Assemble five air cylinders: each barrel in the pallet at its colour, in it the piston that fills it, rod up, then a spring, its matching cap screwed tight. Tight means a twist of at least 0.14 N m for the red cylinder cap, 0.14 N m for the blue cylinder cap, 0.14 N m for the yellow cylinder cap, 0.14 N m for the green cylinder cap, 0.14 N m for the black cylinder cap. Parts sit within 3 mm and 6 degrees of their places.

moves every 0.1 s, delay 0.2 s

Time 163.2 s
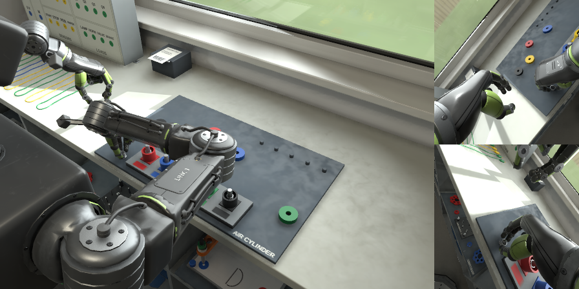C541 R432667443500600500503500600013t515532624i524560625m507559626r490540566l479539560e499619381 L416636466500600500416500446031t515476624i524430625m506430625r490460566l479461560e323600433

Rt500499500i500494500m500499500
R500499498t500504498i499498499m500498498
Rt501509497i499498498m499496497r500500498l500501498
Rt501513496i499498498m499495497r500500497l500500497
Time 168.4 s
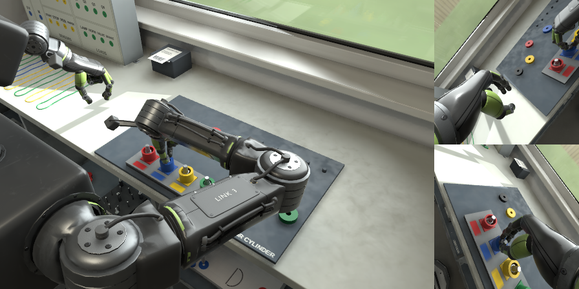C541 R466658428500600499504501600009t515534624i524557626m507557625r490543556l478542551e529614359 L416636466500600500416500446031t515476624i524430625m506430625r490460566l479461560e323600432

R501496499t500496500i500504500m500504500
R501493499t500490500i501512500m500512500r500499502l500499501
R502489499t500479499i500523499m500523499r500500504l500500503
R509485501501498500500t500481500i500522500m500521500r500499505l500499503
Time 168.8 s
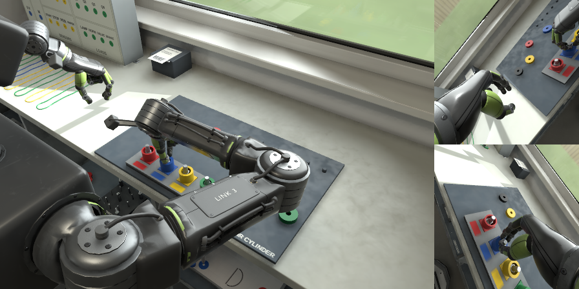C541 R467657428500600499504501600015t515530625i524560626m507561626r490543556l478542551e529613359 L416636466500600500416500446031t515476624i524430625m506430625r490460566l479461560e323600432

R518483504501495501500i499514500r500497505l501498506
R531488509500492501500t500496500r500497504
R541494512500489500500r500498503l500500503
R545498513500487500500r500500502l500500502
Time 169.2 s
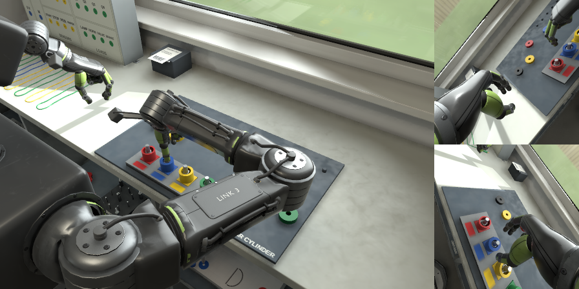C541 R472651429500600499499501600058t515510625i524583626m507583626r490541562l478540556e533610355 L415636466500600500416500446031t515476624i524430625m506430625r490460566l479461560e323600432

R545500513501486500500r500500502
R544502513501485500500
R545505512501485500500r500500502
R544510512501485500500
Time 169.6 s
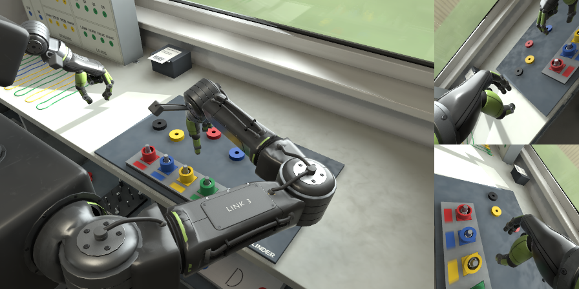C541 R492651436500600499479501598058t515510624i524583626m507583626r490540565l478540559e537610347 L416636466500600500416500446031t515476624i524430625m506430625r490460566l479461560e323600432

R541514511500487500500
R532518509500489500500e496508505
R521520505501492500500e496509504
R511517502501495499500e497508502
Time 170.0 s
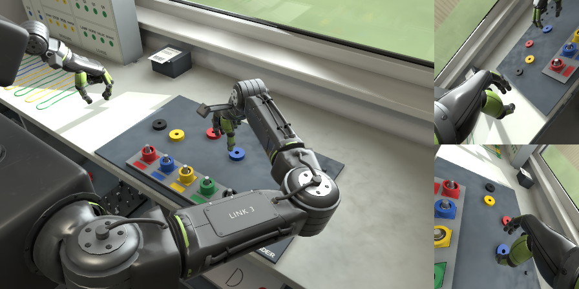C541 R510656441499600499459501591058t515510624i524583626m507583626r490540566l478540559e537613347 L416636466500600500416500446031t515476624i524430625m506430625r490460566l479461560e323600432

R504512500
R501508499500499500500
hold
R500500498
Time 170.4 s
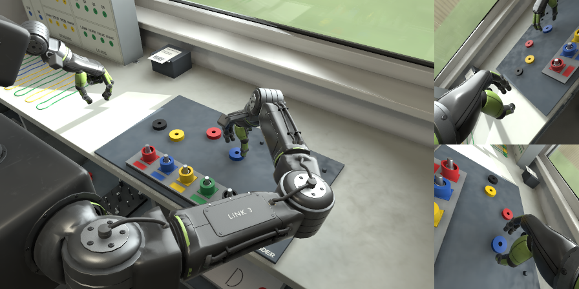C541 R514663443500600500454500589058t515510624i524583626m507583626r490540566l478540559e536616348 L416636466500600500416500446031t515476624i524430625m506430625r490460566l479461560e323600432

hold
hold
hold
R500502500
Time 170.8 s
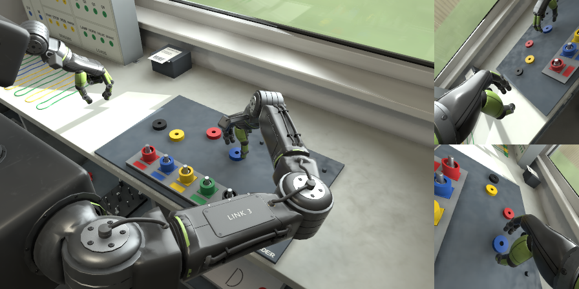C541 R514664442500600500453500588058t515510624i524583626m507583626r490540566l478540559e536617348 L416636466500600500416500446031t515476624i524430625m506430625r490460566l479461560e323600432

R501506500
R501510499
R500511499
R499507499
R500503499
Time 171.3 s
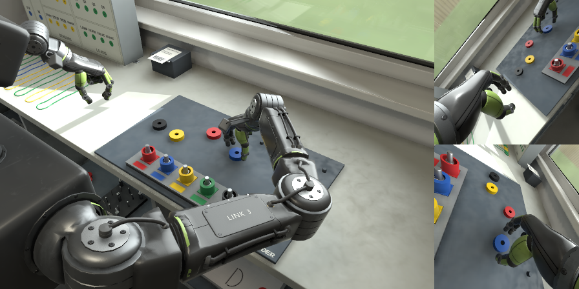C541 R515667443500600500453500588058t515510624i524583626m507583626r490540566l478540559e535619348 L416636466500600500416500446031t515476624i524430625m506430625r490460566l479461560e323600432

hold
hold
Rt500505500i500495500m500495500
hold
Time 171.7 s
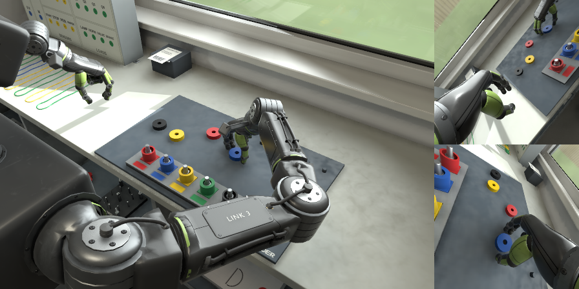C541 R514669443500600500453500588058t515510624i524583626m507583626r490540566l478540559e535619348 L416636466500600500416500446031t515476624i524430625m506430625r490460566l479461560e323600432

Rt500505500m500495500
Rt500504500i500495500m500494500
R500499498t500504500i500495500m500494500
Rt500504500i500494500m500494500
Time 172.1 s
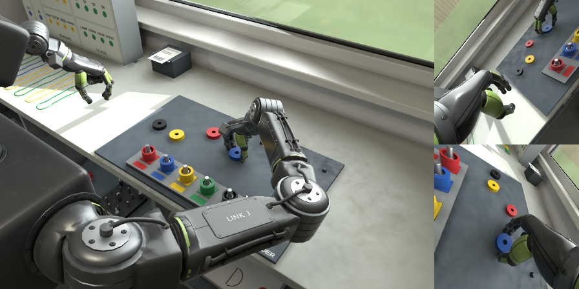C541 R514669443500600500453500588047t515516624i524578626m507578626r490540566l478540559e535619348 L416636466500600500416500446031t515476624i524430625m506430625r490460566l479461560e323600432

Rt500504500i500494500m500494500
Rt500499500i500494500m500499500
Rt500504499i500498499m500497499r500501499
Rt500512498i499496499m499495498r500500498l501500498
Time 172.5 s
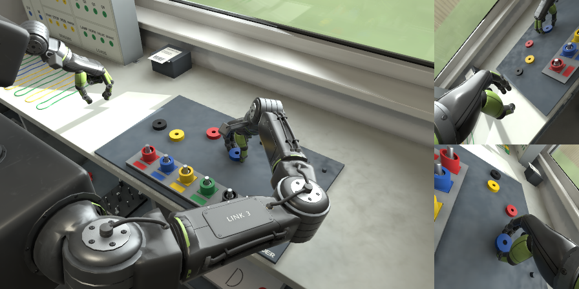C541 R514669443500600500453500588041t515517625i524572626m507574626r490540566l478540559e535619348 L416636466500600500416500446031t515476624i524430625m506430625r490460566l479461560e323600432

Rt501520496i499494498m499492497r500500497
Ri499493498r500500497l501500497
Rt501519496i499491498m500491497r500500497
Rr500500497l500500498
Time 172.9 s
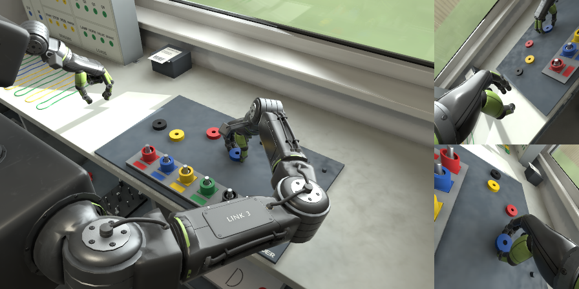C541 R515669443500600500453500588039t515519624i524572625m506573625r490540563l479540557e535619348 L416636466500600500416500446031t515476624i524430625m506430625r490460566l479461560e323600432

Rm500492498r500500497l500500498
Rr500500497l500501498
hold
R500499499r500501497l500501498
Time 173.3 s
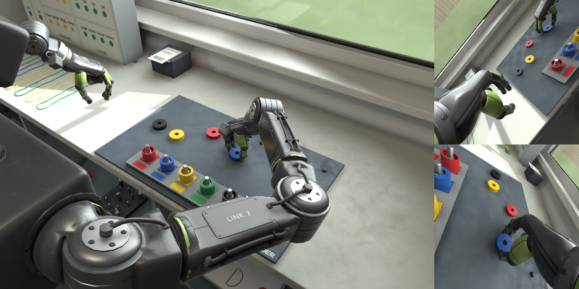C541 R514669443500600500453500588038t515519624i524571625m506573625r490540560l479540554e535619348 L416636466500600500416500446031t515476624i524430625m506430625r490460566l479461560e323600432

R500495499
R499488499
R496478498501498500500r500501499l500501498
R491470496501494500500
R481466492500484500500
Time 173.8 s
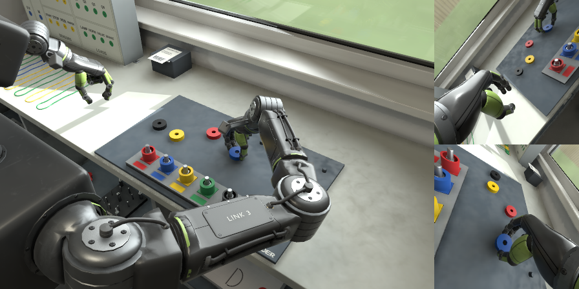C541 R514666443500600500453500588038t515519624i524572625m506573625r490541557l478541552e536617348 L416636466500600500416500446031t515476624i524430625m506430625r490460566l479461560e323600432

R470467489500474500500r499501499
R464474488500465500500e491490518
R464482487500459500500
R467489488500455501500
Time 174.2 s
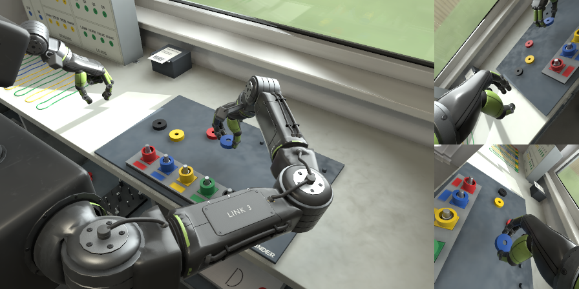C541 R504652439500600500429500571038t515519624i524572625m506573625r490542556l478542551e534612352 L416636466500600500416500446031t515476624i524430625m506430625r490460566l479461560e323600432

R469493489499452501500
R471494490499452501500
R472495490500452500500e466491536
R473497490500451500500e462489535
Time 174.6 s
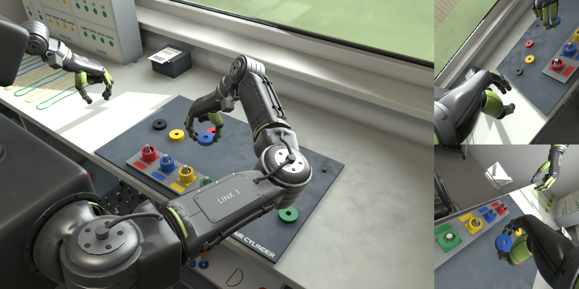C541 R490648435500600500400500510038t515519624i524572625m506573625r490542556l478542551e524611366 L416636466500600500416500446031t515476624i524430625m506430625r490460566l479461560e323600432

R474499489500451500500e463481531
R474499490500452500500e462472529
R474500490500452500500e461475525
R475503490500455500500e462483520 Le500501500
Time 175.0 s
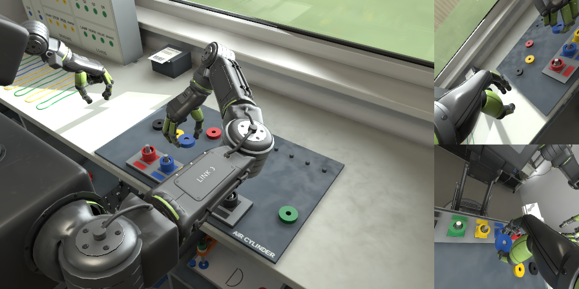C541 R479647432500600501415500448038t515519624i524572625m506573625r490542556l478542551e513607376 L416636466500600500416500446031t515476624i524430625m506430625r490460566l479461560e323600432

R478506491500461500500e468491515
R486509494500473500500
R494511496500485500500
R499508497
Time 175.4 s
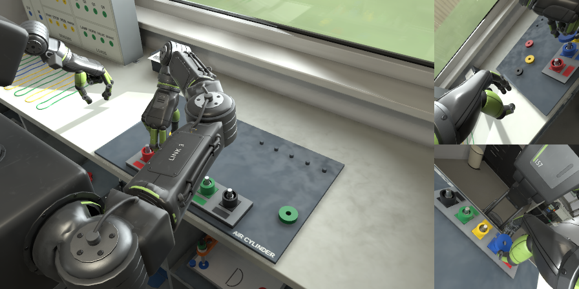C541 R467650428500600501470501404038t515519624i524572625m506573625r490542556l478542551e496599385 L415636466500600500416500446031t515476624i524430625m506430625r490460566l479461560e323601433

R500504498
R500501499500500500500
R499501499
hold
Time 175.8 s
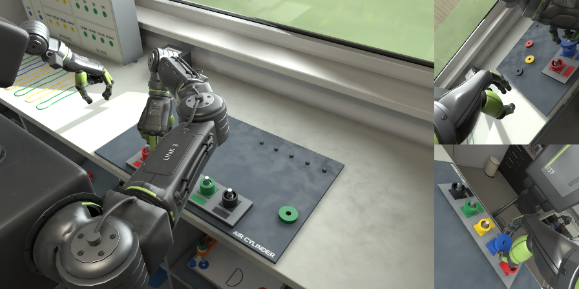C541 R467653428500600500479500402038t515519624i524572625m506573625r490542556l478542551e495600385 L416636466500600500416500446031t515476624i524430625m506430625r490460566l479461560e323601433

hold
R501499498
hold
hold
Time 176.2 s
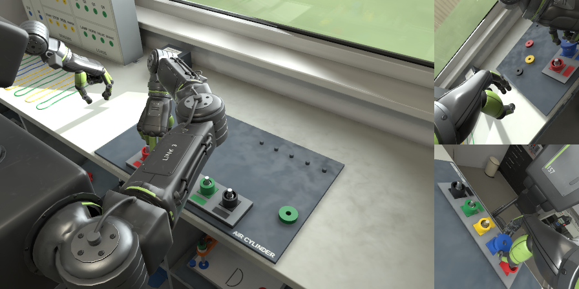C541 R466653428500600500479500402038t515519624i524572625m506573625r490542556l478542551e495600385 L416636466500600500416500446031t515476624i524430625m506430625r490460566l479461560e323601433

hold
R500500497501500499500
R500501496502500498500
R501502496503500498500
R501503497503500499500
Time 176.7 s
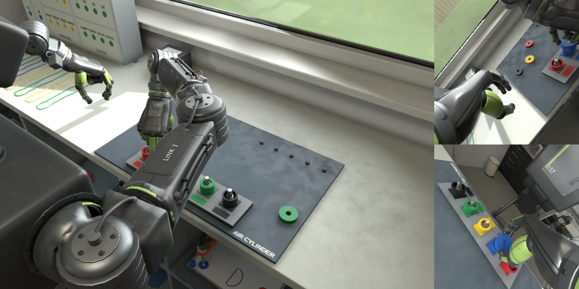C541 R466654428501600501479501402038t515519624i524572625m506573625r490542556l478542551e496600385 L416636466500600500416500446031t515476624i524430625m506430625r490460566l479461560e323601433

R501503497
R500502498
R500502499
R500503498
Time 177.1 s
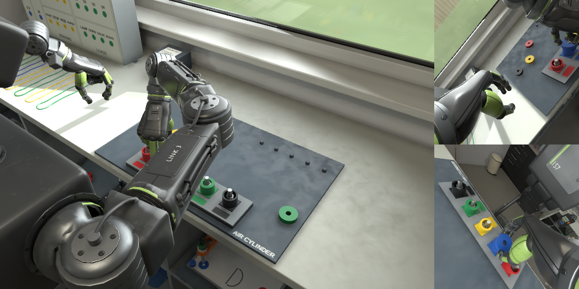C541 R467655427503600504479505402038t515519624i524572625m506573625r490542556l478542551e498601384 L416636466500600500416500446031t515476624i524430625m506430625r490460566l479461560e323601433

R500502498
R500501498
hold
hold
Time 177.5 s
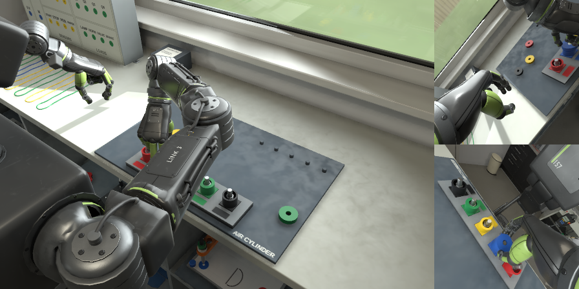C541 R467657427503600504479504402038t515519624i524572625m506573625r490542556l478542551e498602384 L416636466500600500416500446031t515476624i524430625m506430625r490460566l479461560e323601433

Rt502518497i498491498m501492498r500501500
hold
R501499499
R501502499
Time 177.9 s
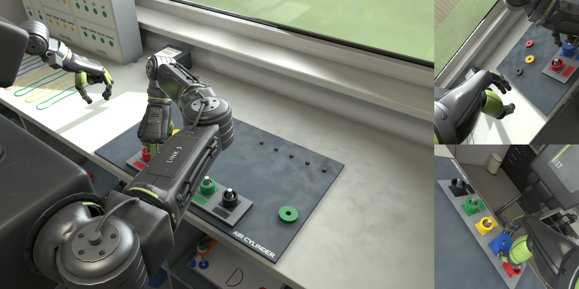C541 R467657427503600504479504402038t515519624i523572625m507573625r490543556l478542551e498602384 L416636466500600500416500446031t515476624i524430625m506430625r490460566l479461560e323601433

R500504498500500499500
R500504498
R500503499500501500500
R500502498500508500500
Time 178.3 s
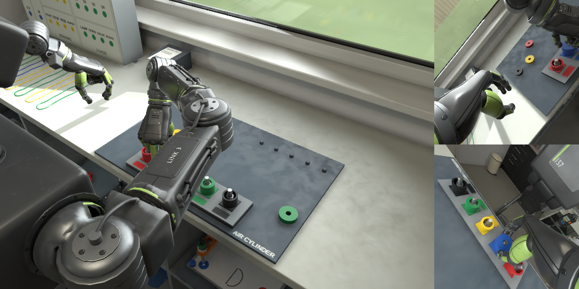C541 R467659427504600504479505402038t515519624i523571625m507573625r490543556l478542551e498602384 L416636466500600500416500446031t515476624i524430625m506430625r490460566l479461560e323601433

R500502498500517500500
R500502498500528500500e514503494
R500502498500537500500
R500502498500544500500e529504485
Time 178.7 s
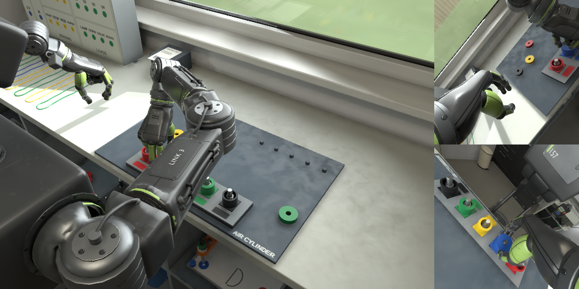C541 R466659427505600503456505411038t515519624i523571625m507573625r490543556l478542551e501603383 L416636466500600500416500446031t515476624i524430625m506430625r490460566l479461560e323601433

R500502498500549501500
R500503498500552501500e539502473
R500503498500552500500
R500503498500551500500
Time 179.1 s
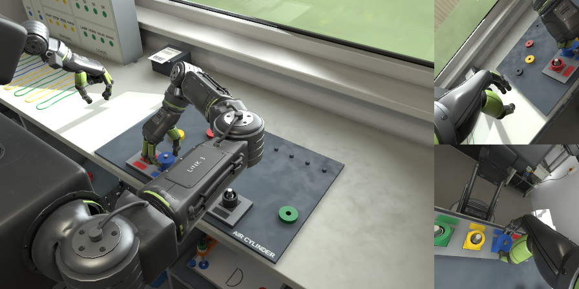C541 R466659427506600500408505461038t515519624i523571625m507573625r490543556l478542551e516604373 L416636466500600500416500446031t515476624i524430625m506430625r490460566l479461560e323600432

R501502498500551501500e530490471
R501502498500548501500
R501503498500545501500e515473481
R501502498500540501500
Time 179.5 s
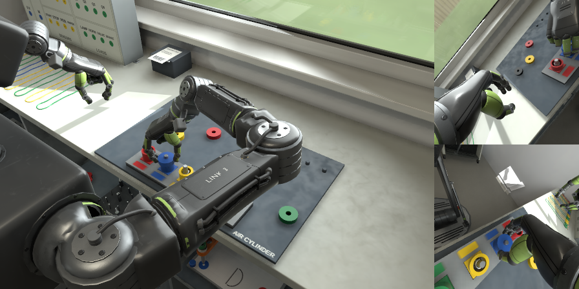C541 R466659427504600496406505533038t514519624i523571625m507573625r490543556l478542551e528599362 L416636466500600500416500446031t515476624i524430625m506430625r490460566l479461560e323601432

R501502497500534500500
R502503497500531500500e494467499
R502503497500530500500t504517497m499491498
R502503496500530500500e494486502
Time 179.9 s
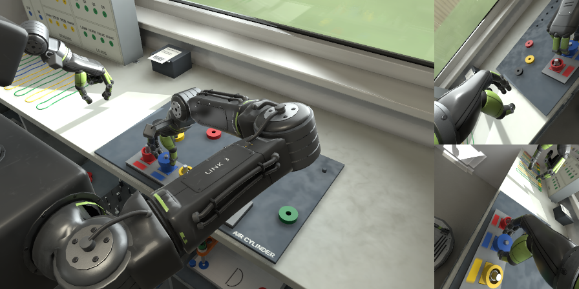C541 R466659427501600495436504576038t514520624i523572625m507573625r490543556l478542551e529585359 L416636466500600500416500446031t515476624i524430625m506430625r490460566l479461560e323600432

R501503496499530500500e503512501
R501503497500531500500e506528502
R502502497500537500500e500531508
R502502497500545499500
